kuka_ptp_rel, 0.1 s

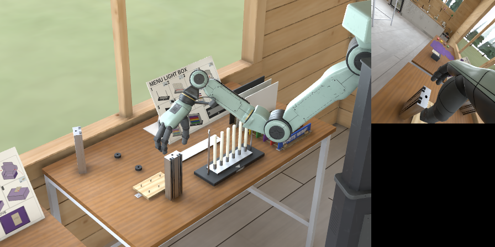R joints -58 33 88 34 -95 -48, 297 595 238, -3 6 -100, -46 88 7, 84, tips 19 5 149, 31 108 150, 8 108 150, -14 49 80. Torso joints 775. Base. Camera -1341 904 1344, 84 -18 -52, -21 -98 -1

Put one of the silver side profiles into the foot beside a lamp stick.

PTP_REL {A1 -0.08, A2 0.08, A3 -0.87, A4 0.21, A5 0.14, A6 -1.02}
GRIP(83.9)
